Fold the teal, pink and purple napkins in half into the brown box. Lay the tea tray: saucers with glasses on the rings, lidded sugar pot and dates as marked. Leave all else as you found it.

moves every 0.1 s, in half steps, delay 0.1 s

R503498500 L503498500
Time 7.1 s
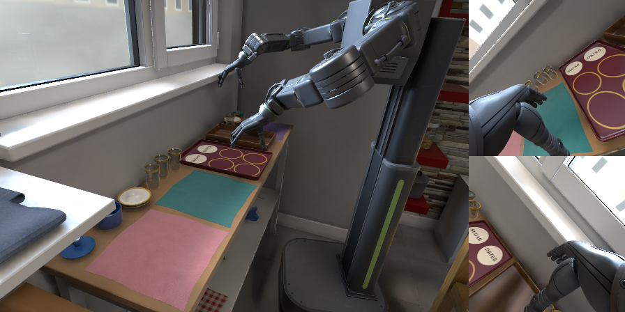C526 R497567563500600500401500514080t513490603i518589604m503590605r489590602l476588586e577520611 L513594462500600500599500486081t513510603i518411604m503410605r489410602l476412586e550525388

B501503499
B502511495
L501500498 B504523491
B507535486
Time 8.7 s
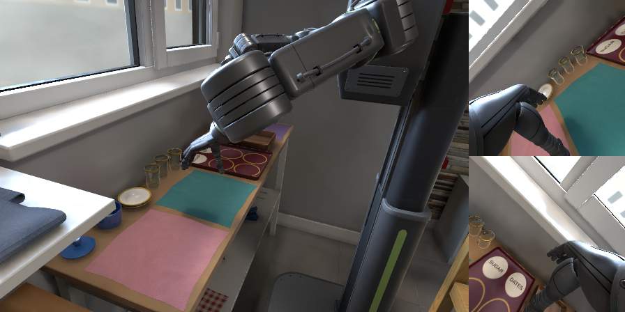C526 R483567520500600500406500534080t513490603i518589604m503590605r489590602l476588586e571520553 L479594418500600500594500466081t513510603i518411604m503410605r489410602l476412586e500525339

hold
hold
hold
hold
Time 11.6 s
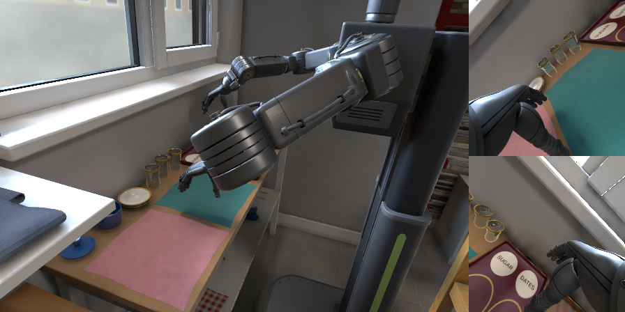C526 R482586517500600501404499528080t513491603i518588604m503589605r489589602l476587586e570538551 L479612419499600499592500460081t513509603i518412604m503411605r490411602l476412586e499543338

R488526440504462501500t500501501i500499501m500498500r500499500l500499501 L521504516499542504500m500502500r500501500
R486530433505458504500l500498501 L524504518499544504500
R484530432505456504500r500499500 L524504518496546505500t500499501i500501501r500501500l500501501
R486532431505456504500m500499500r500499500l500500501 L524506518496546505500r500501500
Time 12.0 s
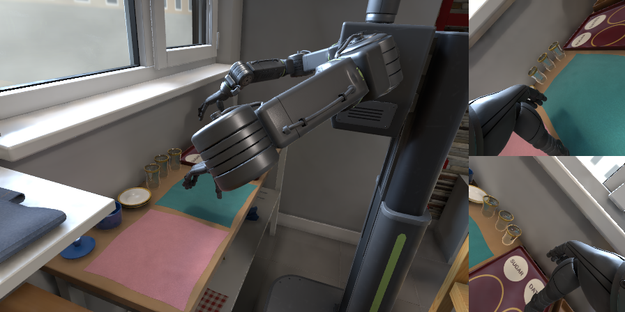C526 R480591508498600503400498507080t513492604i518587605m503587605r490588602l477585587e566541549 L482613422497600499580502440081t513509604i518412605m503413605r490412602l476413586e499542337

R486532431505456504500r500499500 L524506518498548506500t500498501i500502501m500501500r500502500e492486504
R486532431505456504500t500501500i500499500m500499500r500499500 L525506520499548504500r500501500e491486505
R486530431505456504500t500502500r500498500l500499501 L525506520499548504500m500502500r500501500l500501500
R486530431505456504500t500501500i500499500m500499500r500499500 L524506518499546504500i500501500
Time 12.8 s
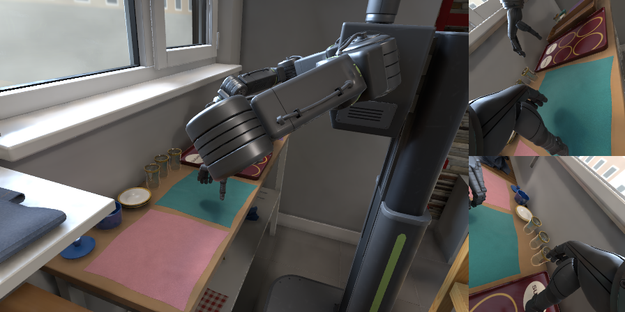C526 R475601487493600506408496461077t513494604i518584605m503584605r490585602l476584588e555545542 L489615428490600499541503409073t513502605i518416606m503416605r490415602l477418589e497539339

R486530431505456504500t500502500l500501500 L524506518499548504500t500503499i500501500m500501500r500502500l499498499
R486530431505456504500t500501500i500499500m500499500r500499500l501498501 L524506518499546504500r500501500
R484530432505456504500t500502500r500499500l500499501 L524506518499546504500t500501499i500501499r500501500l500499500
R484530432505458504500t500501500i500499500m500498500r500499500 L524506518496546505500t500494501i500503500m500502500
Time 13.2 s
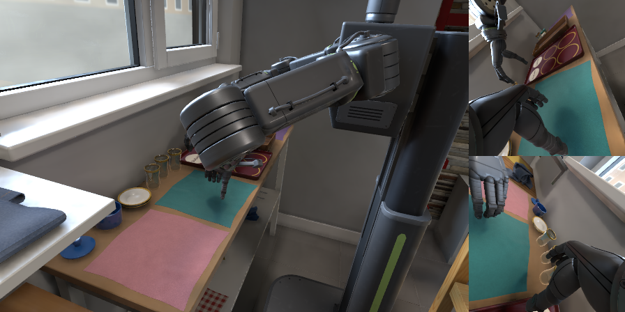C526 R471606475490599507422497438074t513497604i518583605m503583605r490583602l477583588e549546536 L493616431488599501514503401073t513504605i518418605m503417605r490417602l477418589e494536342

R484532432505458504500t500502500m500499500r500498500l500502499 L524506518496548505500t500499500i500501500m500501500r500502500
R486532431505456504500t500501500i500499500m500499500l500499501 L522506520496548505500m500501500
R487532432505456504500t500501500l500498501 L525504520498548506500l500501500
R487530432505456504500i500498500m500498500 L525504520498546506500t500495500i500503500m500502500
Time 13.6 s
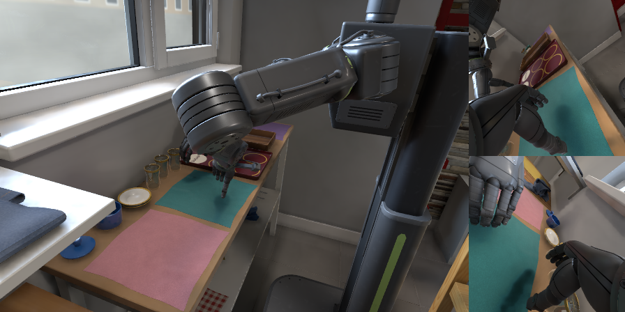C526 R469611464487599507438497422071t513498604i518582605m503582605r490582602l476582589e542547529 L496617434485599503489501401072t513503605i518419605m503419605r490418602l477419589e490532348

R486530433503458502500t500501500i500499500m500499500r500499500 L524506518498546506500t500499500i500501500r500501500l500499500
R487532439503460502500i500499500m500498500 L521510516498542503500t500492501i500504501m500503500l500500501
R489536446503466502500m500499500 L517516514498538503500t500502500i500499500m499500500l500502501
R492542458503474502500e474518449 L514524511498528503500m500499500l500501501
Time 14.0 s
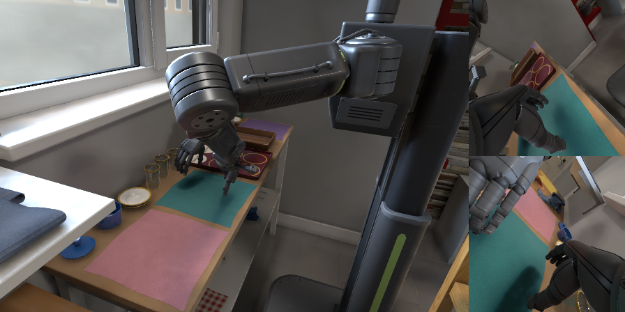C526 R467616456485599506454499411069t513499604i517580605m503580605r490581602l476582589e536549521 L498618436484599505469500405064t513498605i517421606m503421605r490419602l477420590e485527357

R495548471502482501500e483520456 L511532509499518502500m500499500
R498550483502490501500e493526464 L506538505499510502500
R501548493e499526472 L506538502
R502538497 L504532501
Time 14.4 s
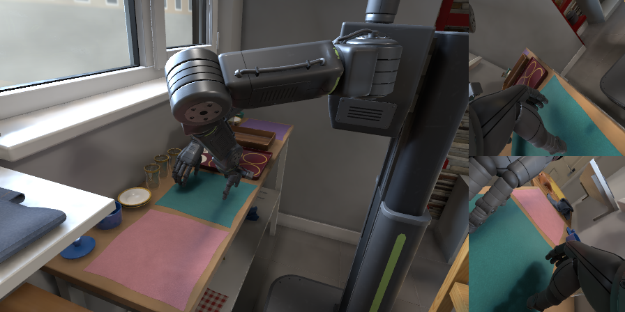C526 R465624452484599506461499408069t513499604i517580605m503580605r490581602l476582589e534552515 L500625437484598506461499408069t513501605i518420606m503420605r490419602l477419589e484529362

R503526500 L504524501
R503514500
hold
hold
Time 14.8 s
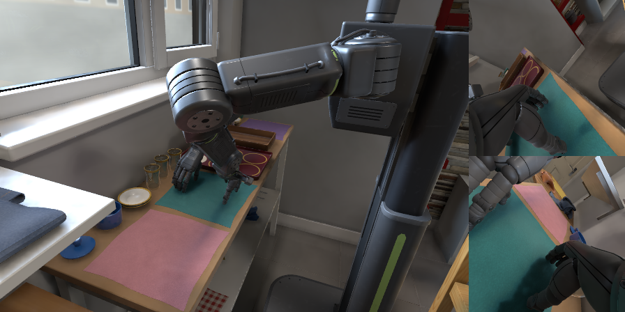C526 R465627452484598506461499408069t513499604i517580605m503580605r490581602l476582589e534554513 L500627437484598506461499408069t513501605i518420606m503420605r490419602l477419589e485532362

R504500501
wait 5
R504496501
hold
L504498501
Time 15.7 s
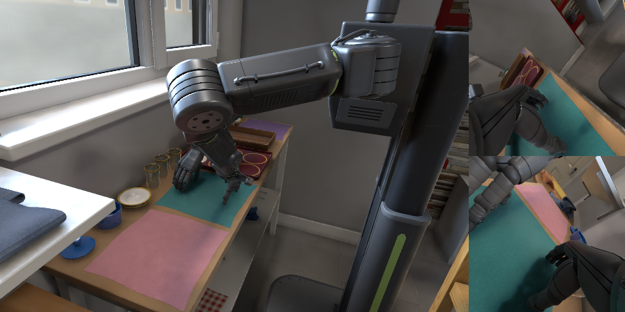C526 R466627452484598506461499408069t513499604i517580605m503580605r490581602l476582589e534554514 L500627437484598506461499408069t513501605i518420606m503420605r490419602l477419589e485532362

hold
R503498500
L503500500
hold
R503500500 L503502500
R503506500499498502500 L502504501501500498500
R502510501 L500508500503502500500
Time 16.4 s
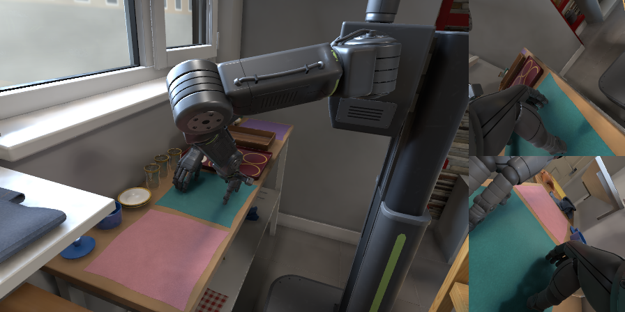C526 R466627452484598506461499408069t513499604i517580605m503580605r490581602l476582589e534554514 L500627437484598506461499408069t513501605i518420606m503420605r490419602l477419589e485532362

R502512501496498502500 L500510500
R502512501 L500510500503502500500
R502510501 L502508501
R502508501
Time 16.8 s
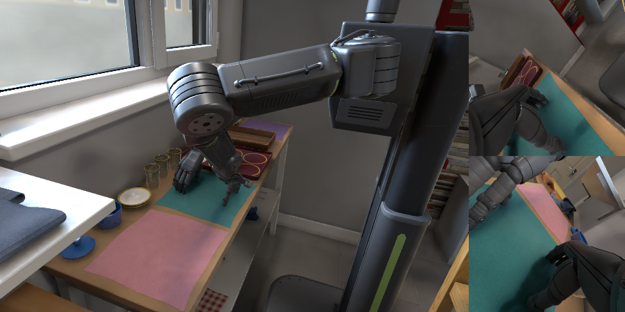C526 R466629452483598504462498408069t513499604i517580605m503580605r490581602l476582589e535556513 L500629437484598507460500408069t513501605i518420606m503420605r490419602l477419589e485533362

Rt499500500
R502506501 L500504500
R502504501 L500504500
L500506500
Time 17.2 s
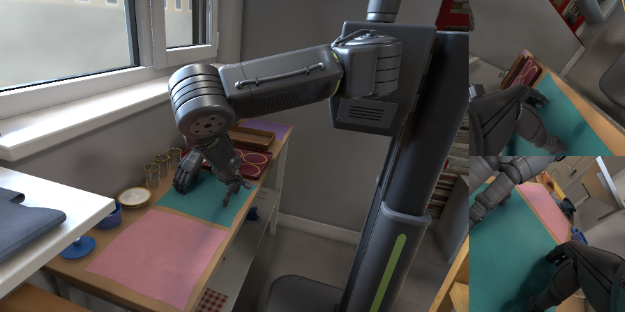C526 R466629452483598505462498408070t513498604i517580605m503580605r490581602l476582589e534556512 L500629437484598508460501408069t513501605i517420606m503420605r490419602l477419589e485534362

Rt499501501
L500504500
hold
Rt500507501i500496501m500498500r500495500l500496502 Lr500504500l500502501
Rt501525500i500487501m500493500r500494500l500495502 Lt501483501i500509501m500505500r500506500l500505502
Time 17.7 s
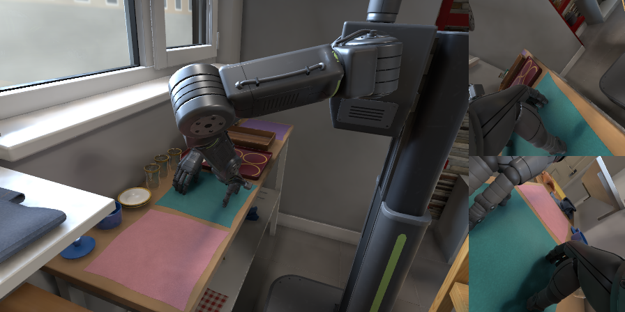C526 R466629452483598505462498408069t513498605i517579606m503580605r490580602l476581590e534556512 L500629437484598508460501408069t513501605i517420605m503420605r490420602l477419589e485534362

Rt502542494i500478500m500488500 Lt502465497i500518500m500510499
Rt503547490i500477498m500489499 Lt503452491i500526499m500513499
Rt504541486i500480496m500489498r500495500l500496501 L500504500t504457488i500524498m500512499r500503500l500503501
R503506502t499483502i500500499m500496500r500490500l500492501 Lt504472486i500527494m500518498r500508500l500508501
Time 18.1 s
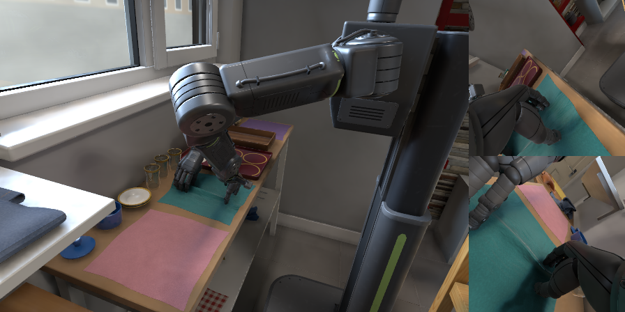C526 R465629452483598504462497408009t515542597i517562605m503566604r490574602l476576591e535556512 L500629438485598508460502408014t515460599i517433606m503433604r490426602l477424591e485534362

R505504504t497466507i500509500m500504501r500497500l500498500 Lt501495497i500523495m500515499r500513500l500513500
R503498500500500500500t498463507i501519500m500511501r500505500l500505499 L502498501500500500500t499507504i500512497m500511499r500517500l500516500
Ri501520500 Lt499506505i500510498m500506500r500517500l500515500
Rt500481500i500509499m500505500 Lt499502503i500509498m500505500r500512500l500511500
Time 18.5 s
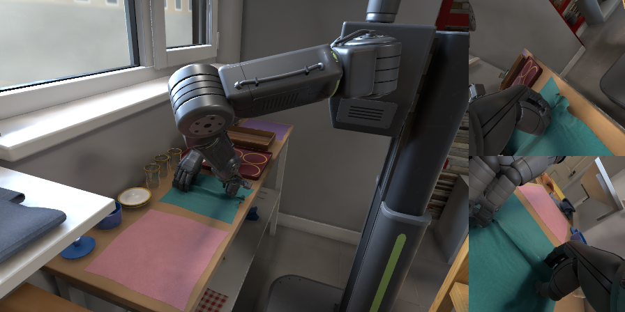C526 R466629452483598504462497408045t512515604i518574605m503572605r490573602l476576591e535556513 L500629438485598508460502408000t515456596i517447604m503448603r490441602l477440592e485533362

Rt501485499i500499500 Lt499499501i500509498m500504500r500507500l500507500
Rt501488499i500496501 Lt500497499i500508498m500504499r500505500l500505500
Rt501492499i500497501 Lt501498500r500504500l500504500
Ri500498500 Lt500503502i500503499m500502500r500503500
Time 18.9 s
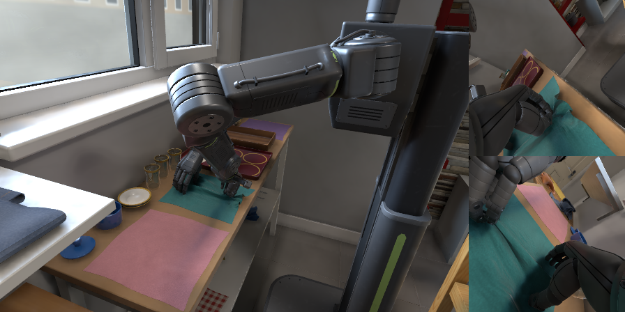C526 R465629452483598504462497408064t513498604i518576605m503575605r490575602l476577591e535556513 L500628438485598509460502408000t513458599i518452604m503451604r490452602l476450592e485533362

Rt500498500 L504502498t500505503i500501500r500502500l500503500
Rt500501500 Lt500506503r500502500
Rt500502500 Lt501507503i500499501m500500501
Rt500503500 Lr500502500l501501500
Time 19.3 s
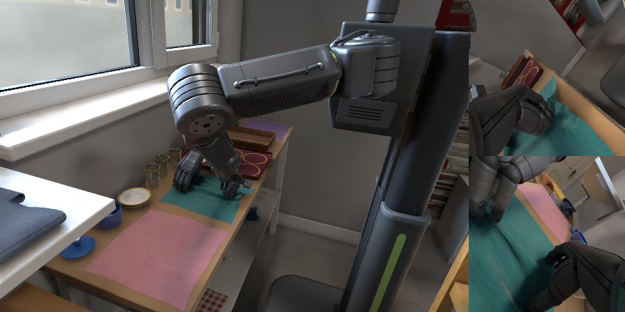C526 R465629452483598504462497408065t513497604i518575605m503575605r490575602l476577591e535556513 L500629438485598509460502408000t512463602i518453604m503452604r490454602l476453592e485534362

Rt500504501 Lt501504501l501501500
Rt500505501 Lt500503501
Rt500505501 Ll500501500
Rt500506500
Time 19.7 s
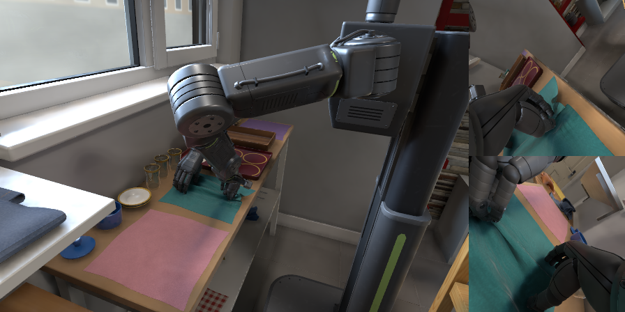C526 R466629452483598504462497408060t513502604i518575605m503575605r490575602l476577591e535556513 L500629438485598508460502408005t513469604i518452605m503452605r490456602l477455592e485534362

Lt500501500
Rt500505500 Lt500501500r500501500
Rt500504500
Lt500505501i500495501m500495501r500490500l500491500
Rt500504501 Lt500511501i500490501m500490501r500485500l500488500
Lt500515500i500485500m500486500r500482500l500481499
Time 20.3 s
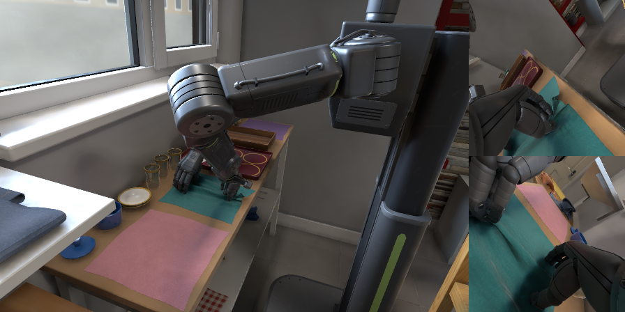C526 R466629452483598504462497408059t512504604i518575605m503575605r490575602l476577591e535556513 L500629438485598508460502408019t513476605i518445605m503445606r490446602l477445592e485534362

Lt500517500i500480500m500485500r500480500l500484500
Lt500518500i500480500m500483500r500476499l499481499
Lt500514500i500488500r500486499l500487499
Lt500510500i500496500r500495500
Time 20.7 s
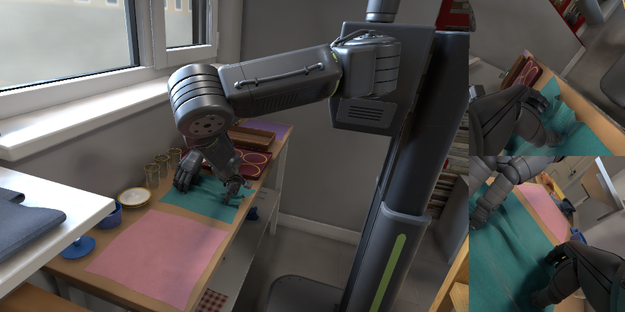C526 R466629452483598504462497408058t512504605i518575605m503575605r490575602l476577591e535556513 L500629438485598508460502408055t512494605i518425606m503428606r490423602l476424592e485534362

Lt500503500r500501500
Rt501503500
hold
hold
Rt501502500
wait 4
L502500501497500500500
L503498502492498504500
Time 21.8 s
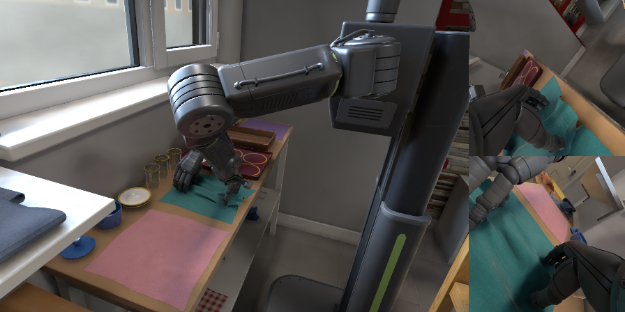C526 R465629452483598504462497408059t513504605i518575605m503575605r490575602l476577591e535556513 L500629438485598508460501408059t512497605i518425606m503426606r490424602l477423591e485534362

L503498502484496508500
L504496505476496512500
L505494506469494514500
L505496506465494516500
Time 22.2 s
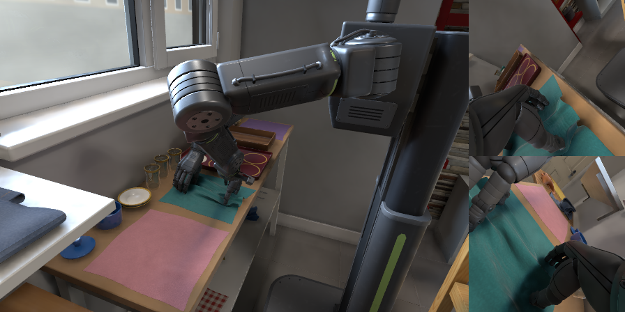C526 R466629452483598504462497408058t512504605i518575605m503575605r490575602l476577591e535556513 L500628438480598496463488408059t512497605i518425605m503426606r490424602l477423591e483532367

L504500508468494515500
Rt501502499 L504504511473496512500
L505506514i500499500
L504508518489498504500
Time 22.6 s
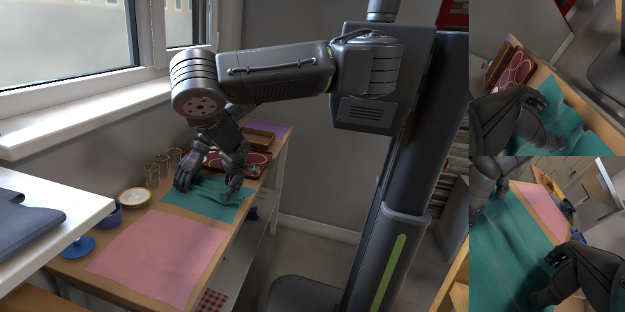C526 R466629452483598504462497408057t512505604i518575605m503575605r490575602l476577591e535556512 L501627440475595484465476409058t512497605i518428605m503426606r490424602l477423591e482529376

Rt501501500 L504508521i500496500
R500500500 L507506523i500493500
Rt501500501 L508506526i499489500
L508506529i499485500m501498500
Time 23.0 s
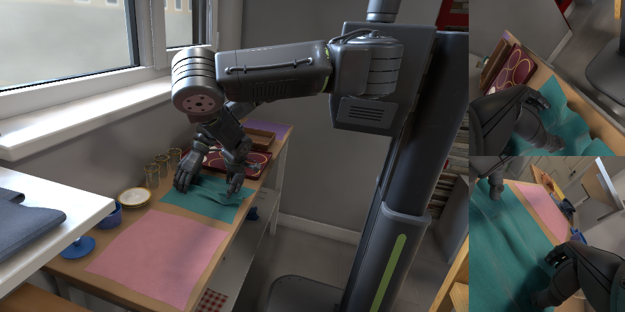C526 R465629452483598504462497408058t513504604i518575605m503575605r490575602l476577591e535556512 L502627443474595482466474410053t512497605i517435605m503427605r490424602l477423591e482529380

L508506526i500483500
L507506523i500481499m501497500
L506506518i500478499m500496500
Li501476498
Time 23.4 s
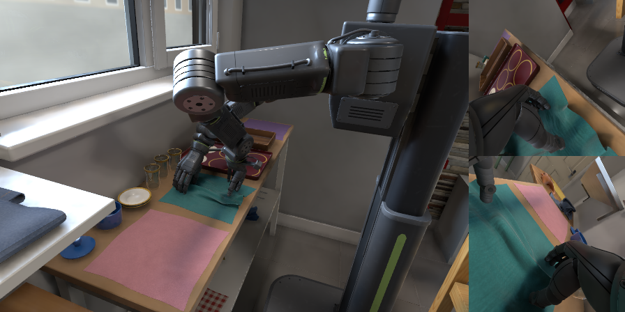C526 R465629452483598504462497408058t513504605i518575605m503575605r490575602l476577591e534556512 L503627446474595482466473410054t512497605i517435605m504427605r490424602l477423591e482530383

Rt500500501 Li501474497m500496500
L504506505499500502500i501473496
Li502472496
Rt500500499 Li502471495
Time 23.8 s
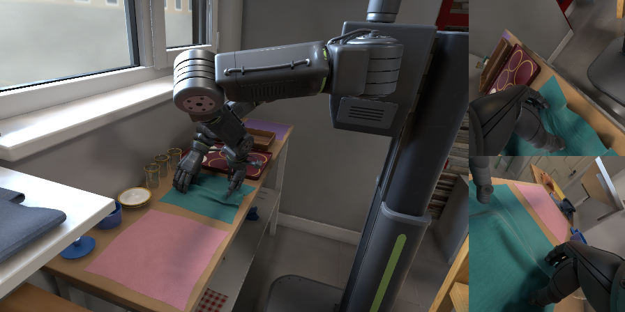C526 R465629451483598504462497408058t513504605i518575605m503575605r490575602l476577591e534556512 L503627446474595482466473410057t512497605i517431605m504423605r490424602l477423591e482530383

Li502472495m500501500
L500500503i503471494
Rt499499500 L502498504i503470493e501506498
L503494502i503472493m500501500e501506493
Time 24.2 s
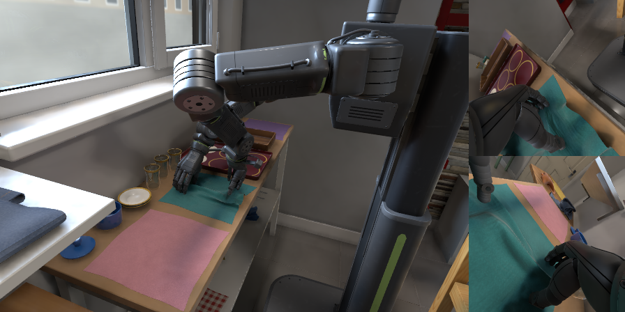C526 R465629452483598504462497408058t513504604i518575605m503575605r490575602l476577591e535556512 L503626446474595482466474410065t512497605i518415603m504424605r490424602l477423591e482530383

L504488501e501508486
L502482497501500498500i500506502r500504500l500503501e500500477
L499478492507502498500t501489500i498523507m500503500l500504501e501500463
L495482486512502494500t500499500i498516505m500502500r500502500l500502500e502502451
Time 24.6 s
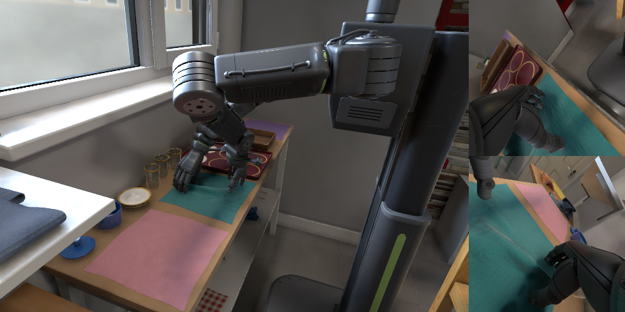C526 R465629452483598504462497408057t513505605i518575605m503575605r490575602l476577591e535556512 L503624446474595483466474410063t513495605i519414604m504425605r490427602l477426592e482531379

L495488484518502494500t500498500i499511502m500504500r500501500l500501500e505504445
Rt498497499 L495492481519504492500t500499500i500510500m500505500r500503500l500502500e506502444
L493494479522504492500t500492500i500504501m500502500r500501500l500501500e507500445
Rt498497500 L494494478523504490500t501480497i500508500m500504499r500502500l500502500
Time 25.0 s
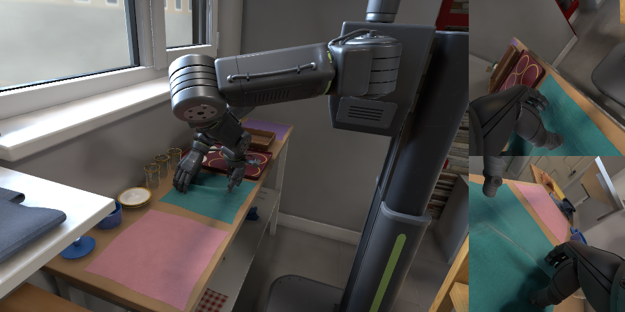C526 R465629452483598504462497408058t513504604i518575605m503575605r490575602l476577591e535556512 L502623444478597492463484408049t513490605i518427606m504430605r490429602l477428592e483531371

L494496478523504490500t500499500i500503500m500503500r500504500l500503500
L496496479522504492500t500502500i500502499m500504500r500505500l500504500
L496496482518504494500i500504500l500503500
L497496488512502494500i500504500
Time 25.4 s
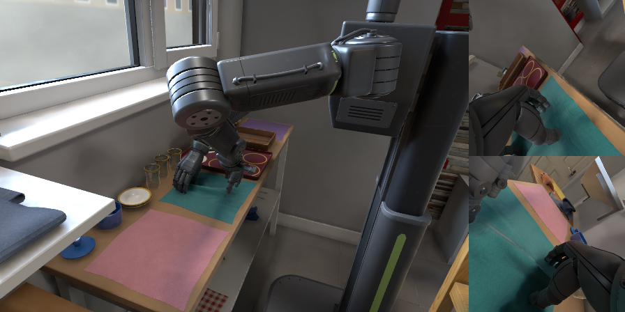C526 R465629452483598504462497408059t512503605i518575605m503575605r490575602l476577591e535556512 L501622440483598505461498408041t513486605i518432605m504434605r490434602l477432592e484531363

Lt500501500
hold
hold
hold
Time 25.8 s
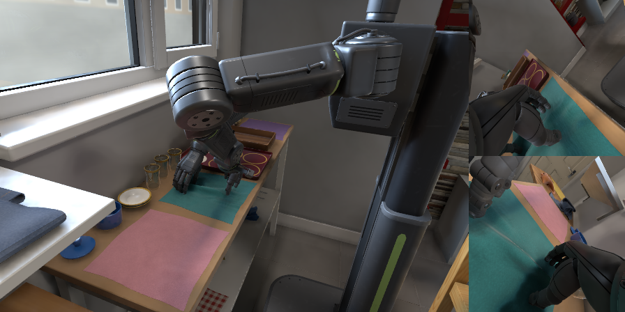C526 R465629452483598504462497408059t512503605i518575605m503575605r490575602l476577591e535556512 L500622440484598507461500408040t513487605i518434606m504434605r490434602l477432592e485530361

hold
R503496502 L503504502502498501500
R503494502t499500500i500499500m500499500r500499500l500499500 L504510505503496500500
R504490505t501505500i500496500m500498500r500494500l501493501 L505516506503492500500
R505486506500498500500t501515500i500491500m500496500 L507520508503492500500
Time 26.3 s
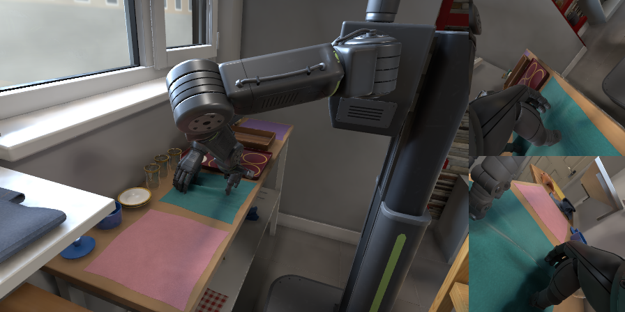C526 R465628452483598504462497408057t512504605i518573605m503574605r490573602l477574592e535556513 L501623441484598507462501407040t513487605i518434606m504434605r490434602l477432592e485533360

R505488509500494500500t501501500i500498500m500498500r500499500l500499500 L505518506
R507492511t500501500i500498500m500499500r500499500l499500500 L506518505500496500500
R507498511503494500500t500497500i500502500m500498500r500501500l500501500 L505516504500498500500
R505504509503494500500 L503516502
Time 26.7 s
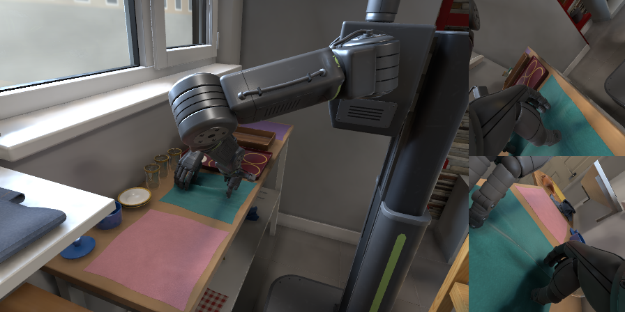C526 R466627453483598504464497407049t513509605i518569605m503572605r490571602l477572592e535555514 L501626441484598507465502406040t513487605i518434606m504434605r490434602l477432592e486537360

R505506506 L502514501
R503506502 L502510501
hold
R503502500
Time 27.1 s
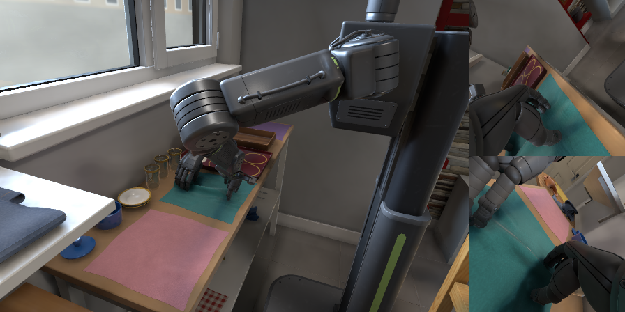C526 R466628454483598504466498406049t513509605i518570605m504570605r490571602l477572592e535556514 L501628442484598508465502406040t513487605i518434606m504434605r490434602l477432592e487539360

L503502500
hold
hold
hold
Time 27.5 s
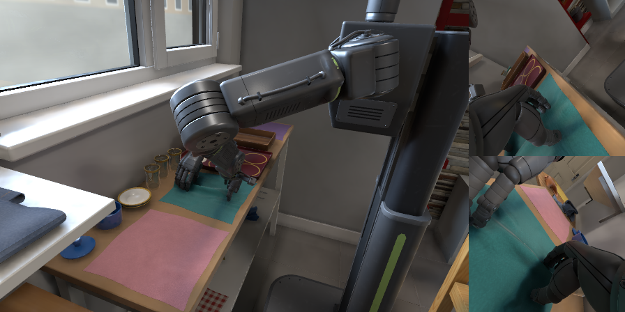C526 R466628454483598504466498406049t513509605i518570605m504570605r490571602l477572592e535556514 L501628441484598508465502406040t513487605i518434606m504434605r490434602l477432592e487539360

hold
R503500500
R503502500 L502502501
R502504501
R502506501 L502504501
R502506501 L502504501
L500504500
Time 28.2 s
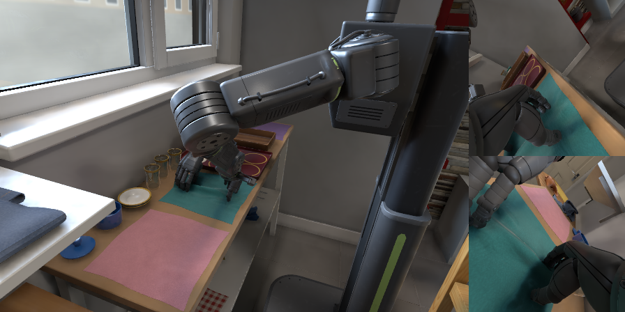C526 R466629454483598505466498406049t513508605i518570605m504570605r490571602l477572592e535556513 L501629442484598508465502406040t513487605i517435605m504434605r490434602l477432592e487539360

L500504500
R502504501t500502500i500497500m500497500r500497500l500498500 Lt500497500i500503500m500502500r500503500l500502500
Rt500504500i500495500m500495500r500495500l500496500 Lt500495500i500505500m500505500r500505500l500505500
Rm500495500l500496500
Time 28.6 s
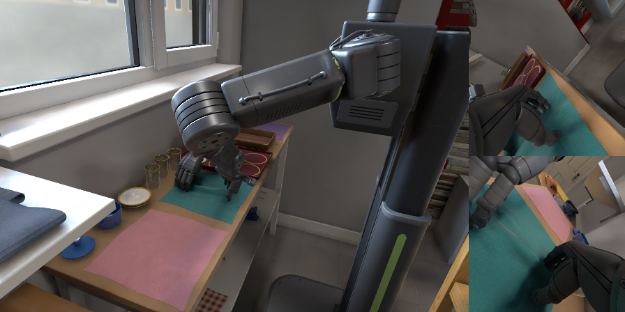C526 R466629454483598505466499406047t512508605i518569605m504567605r490568602l477569592e535556513 L501629442484598508465502406037t512486605i517435606m504437605r490438602l477436592e487539361

Ri500495500m500495500r500495500l500496500 Lt500495500i500506500m499504500r500505500l500505500
Ri500495500m500495500r500495500l500496500 Lt500495500m499504501r500505500l500505500
Ri500495500m500495500r500495500l500496500 Lt500495500i500507500m500504501r500505500l500505500
Rt500500499i500495500m500495500r500495500l500496500 Lt500495500m500505500r500505500l500505500
